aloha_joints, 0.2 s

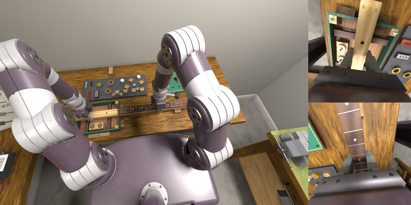R joints -19 27 28 113 0 13 -70, 355 -86 70, -1 0 -100, -100 0 1, 38. L joints 23 31 21 115 -1 12 -111, 356 313 71, -1 0 -100, 100 0 -1, 38. Torso joints 794. Base. Camera 7 -8 782, 47 -7 -88, -14 -99 0
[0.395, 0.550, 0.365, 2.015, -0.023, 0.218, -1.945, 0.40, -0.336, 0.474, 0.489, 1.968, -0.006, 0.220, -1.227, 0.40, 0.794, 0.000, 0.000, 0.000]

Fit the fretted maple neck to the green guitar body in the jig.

[0.378, 0.585, 0.347, 1.974, -0.074, 0.302, -1.879, 0.30, -0.321, 0.510, 0.471, 1.928, 0.075, 0.293, -1.321, 0.00, 0.795, 0.000, 0.000, 0.000]
